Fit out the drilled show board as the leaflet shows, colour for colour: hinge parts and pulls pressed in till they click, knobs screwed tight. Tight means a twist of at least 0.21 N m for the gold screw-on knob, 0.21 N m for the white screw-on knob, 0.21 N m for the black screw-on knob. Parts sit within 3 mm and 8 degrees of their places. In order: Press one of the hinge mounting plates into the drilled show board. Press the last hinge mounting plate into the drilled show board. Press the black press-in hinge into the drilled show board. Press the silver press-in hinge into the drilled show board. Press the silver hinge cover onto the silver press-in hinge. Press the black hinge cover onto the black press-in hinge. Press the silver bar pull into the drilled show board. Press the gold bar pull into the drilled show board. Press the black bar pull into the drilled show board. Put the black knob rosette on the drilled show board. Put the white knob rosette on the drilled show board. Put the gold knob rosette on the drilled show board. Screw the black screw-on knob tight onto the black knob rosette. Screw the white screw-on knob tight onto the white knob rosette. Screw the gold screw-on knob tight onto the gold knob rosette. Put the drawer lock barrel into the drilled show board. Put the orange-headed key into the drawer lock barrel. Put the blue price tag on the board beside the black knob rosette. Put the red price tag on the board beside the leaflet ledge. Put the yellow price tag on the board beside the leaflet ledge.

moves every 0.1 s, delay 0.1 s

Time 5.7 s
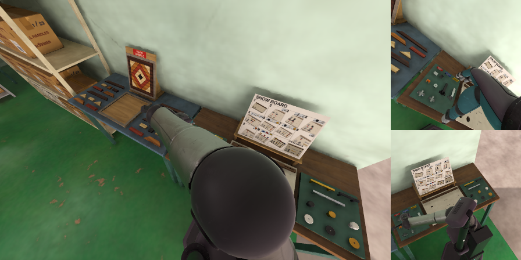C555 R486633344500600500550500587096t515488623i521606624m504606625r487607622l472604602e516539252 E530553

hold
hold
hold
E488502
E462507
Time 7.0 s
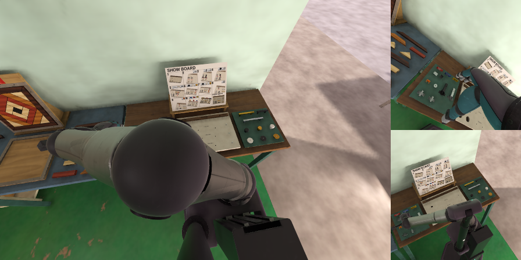C562 R413630305500600500481500598096t515488623i521606624m504606625r487607622l472604602e496537255 E489560

hold
hold
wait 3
Ri499500500m500495500r500499500
Ri497500500m500471496r500482501l500495503
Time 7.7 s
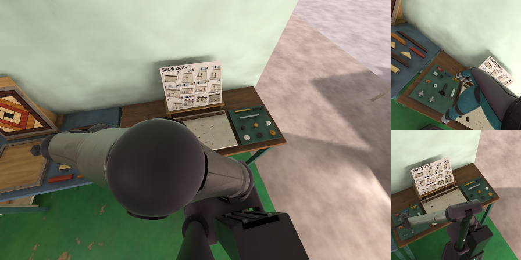C562 R412630304500600500479500598096t515488623i521606624m504605625r487607622l472604602e496537255 E488560

Ri495500500m501446477r501452490l503467506
Ri495500500m502446460r502437461l507440489
Rm502467455r502454449l507441460
Rm501488470r502480458l502468454
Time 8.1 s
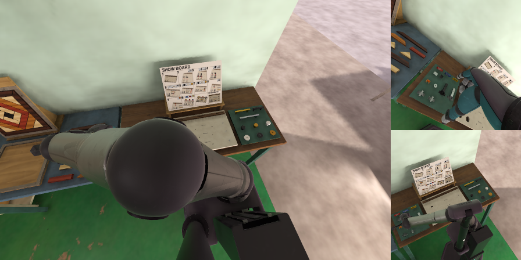C562 R412630304500600500479500598073t515488623i516605624m506546588r489542588l478546593e496537255 E488560

Rm500499488r501497482l501493468
Rm500499496l501501491
Rr500500495l501501496
Rt500504501i500492501r500501496
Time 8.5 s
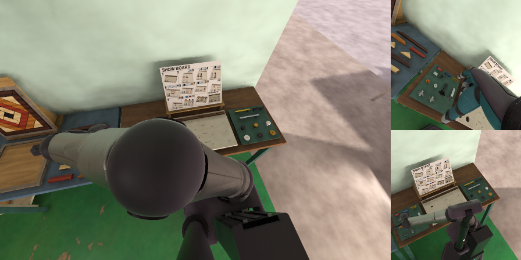C562 R412630304500600500479500598072t515488623i515605624m506544575r490539570l479539562e496537255 E488560

R501502500t500512501i500483498
R501504500t500511501i500484497l500500499
R502504500t500512499i500485488
R502503500t500510494i501487485
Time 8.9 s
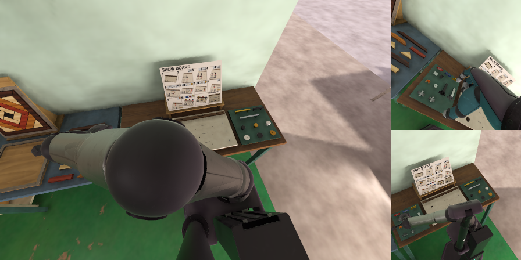C562 R412631304500600500479500598050t515500624i515586620m506543575r490540566l479539560e495537255 E488560

Rt500512487i501492489
Rt500512484i500497494
Rt500505491i500499498
Rt500504495i500501500
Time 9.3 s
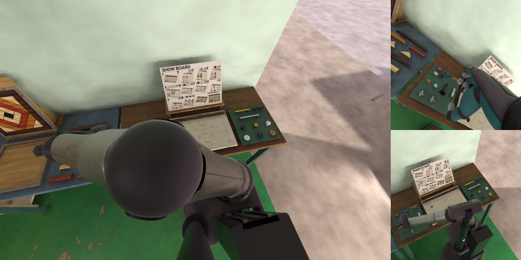C562 R412632304500600500479500598031t516514609i516577608m506543575r490540566l479539560e495537255 E488560

Rt500503500i501498499m500500499r500500499l500500499
Rt500502497i500500499l501500500
R502499499t499501502i500496499
R503498499t500500498i499501500
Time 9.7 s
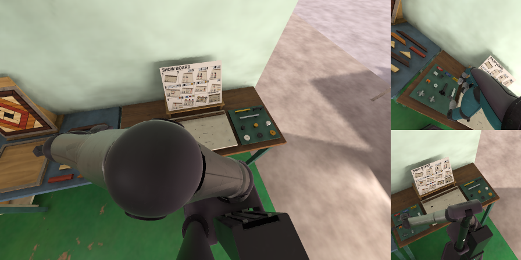C562 R412632304500600500479500598028t516516608i516576607m506543574r490540566l479539559e495537255 E488560

Ri500501500m500500501
hold
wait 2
R501500500
R500504497499499500500
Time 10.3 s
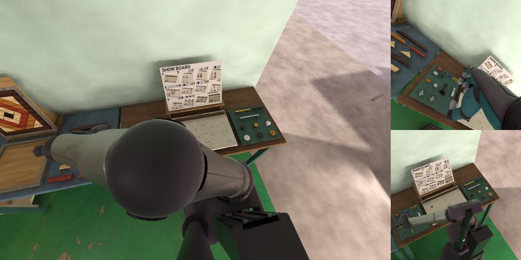C562 R412632304500600500479500598029t516516607i516577607m506543575r490540566l479539559e496537255 E488560

R497511492496496499500
R494520485492493499500
R490529477489489499500e488506505
R488537469485485500500e485508506
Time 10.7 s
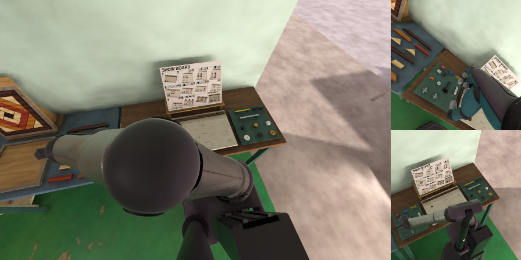C562 R410637300502600493473507596029t516516607i516577607m506543575r490540566l479539559e493538256 E488560

R485543462483482501500e482510508
R482547456480481504500e479513512
R479549453479480507500e477515516
R477549452479480510500e475517520
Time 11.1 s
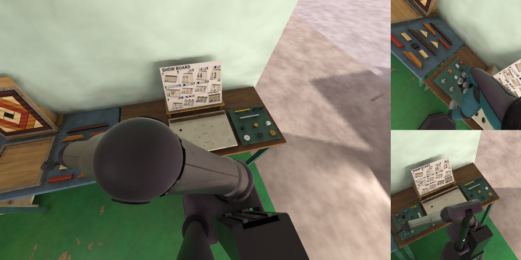C562 R405652286503596474454525585029t516516607i516577607m506543575r490540566l479539559e487541259 E488560

R475547454480482513500e473519525
R475544459482485517500e473521529
R475540468485490519500e474523533
R476537479489495521500e475526536
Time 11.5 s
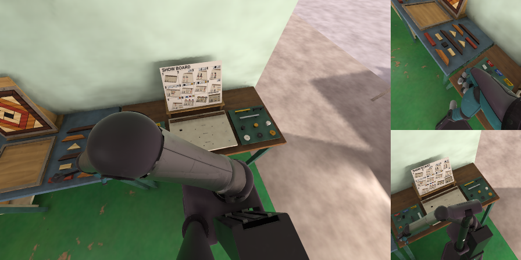C562 R396667271496589454435532569029t516516607i516577607m506543575r490540566l479539559e479548267 E488560

R480535492494501520500
R486535506500507517500e479529542
R494536518505512512500e482530545
R502536531508517507500e486531547
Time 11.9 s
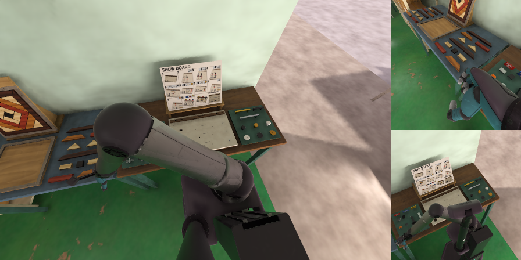C562 R390678270477584452432522570029t516516607i516577607m506543575r490540566l479539559e472556279 E488560

R507533546510524502500e491532551
R511527560510530498500e497531554
R519523568509534493500e502531555
R529523567508532488500e506531554
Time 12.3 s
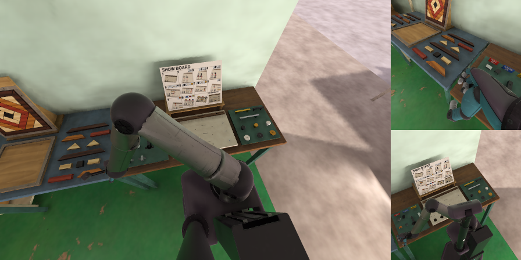C562 R391687288465588469456513589029t516516607i516577607m506543575r490540566l479539559e470566296 E488560

R539526560510525483500e507532549
R544529550512516479500e505533541
R544529541513508478500e504532534
R541526532513502479500e503530528
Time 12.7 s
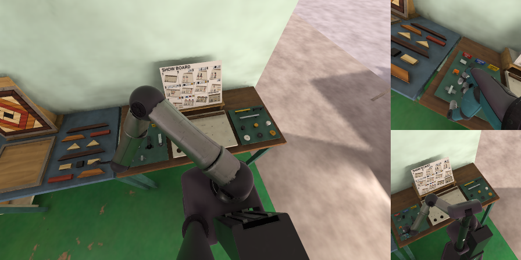C562 R404696306478597488479508597029t516516607i516577607m506543575r490540566l479539559e472576310 E488560

R536521525511500481500e502527522
R530515519509499485500e502522517
R522510513506499489500e501516511
R514506508504499493500e501510507
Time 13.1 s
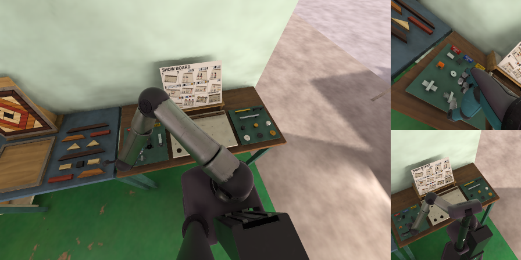C562 R414703314496600498479501598029t516516607i516577607m506543575r490540566l479539559e473583317 E488560

R508503504
hold
hold
hold
R501511499
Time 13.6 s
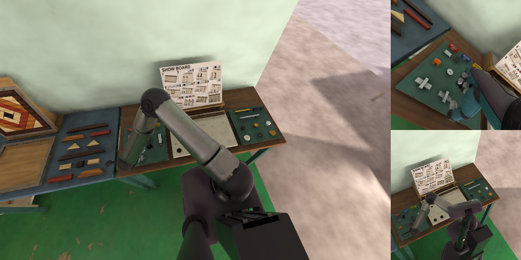C562 R416704315500600500479500598029t516516607i516577607m506543575r490540566l479539559e474584318 E488560

R501523498
R501529498
R501526498
R502517499501500500500
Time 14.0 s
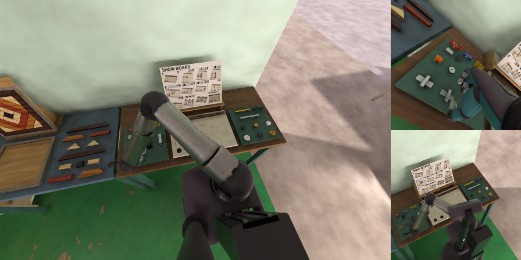C562 R416710315500600500479500598029t516516607i516577607m506543575r490540566l479539559e471590317 E488560

hold
hold
hold
hold
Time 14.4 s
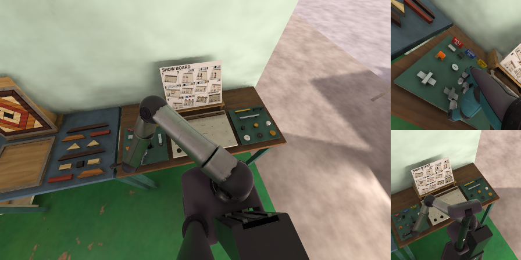C562 R416714315500600501479499598029t516516607i516577607m506543575r490540566l479539559e470592317 E488560

R501505499
R501511499499501500500
R501515499
R501515499
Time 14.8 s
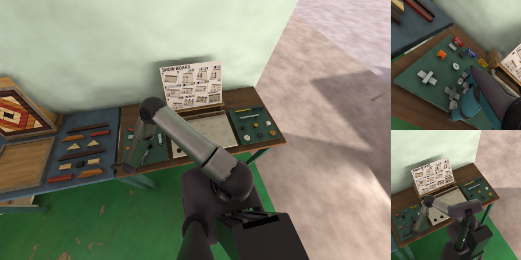C562 R416716315500600500479500598029t516516607i516577607m506543575r490540566l479539559e469594317 E488560

R501511499
hold
hold
hold
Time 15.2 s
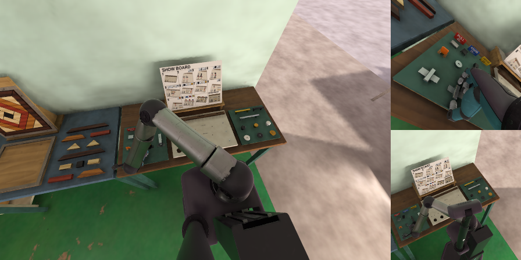C562 R416719315500600500480500598029t516516607i516577607m506543575r490540566l479539559e469596317 E488560

hold
Rt501505500i500495501
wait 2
R502500499t501503500i501495500
Rt500502500i501495500
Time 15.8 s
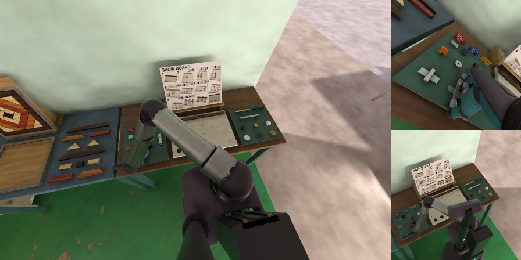C562 R416719315500600500480500598022t517521607i517573608m506543575r490540566l479539559e469596317 E488560

Ri501495500
Rt499499499i500498499m500500499
R501500499t500504498i500495498m500500497r500500498l500500498
Rt501509497i501492496r500500497
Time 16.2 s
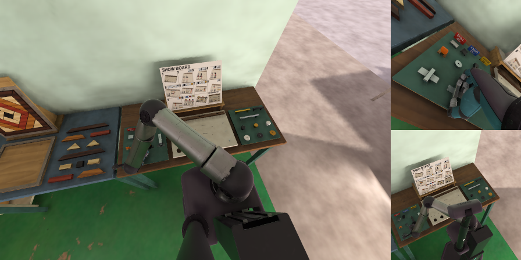C562 R417719315500600500480500598020t516521607i517569608m506543574r490540566l479539559e469596317 E488560

Rt501510498i501491497m500500497l500500497
R501498500t501511497i502489496m500500497r500500497
R501497500m500500497r500500497l501500498
R501490500m500500497l501501498
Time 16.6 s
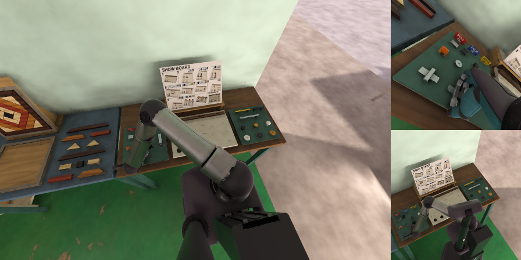C562 R416719315500600500480500598019t517522607i517569607m506543570r490540562l479539556e469596317 E488560

R501478499i502488496m500500497r500500497l501501498
R505467500m500500497l500500498
R510461502
R519462506m500500497r500501497l500500498
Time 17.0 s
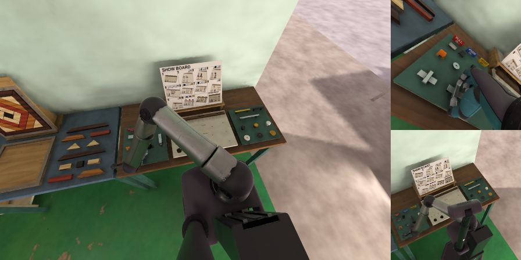C562 R417713315500600500480500598018t517523607i517569608m506543566r490540559l479540554e471589318 E488560

R530468510
R543478516
R555487520m500501498r499501499l500501499
R564493523e534479520
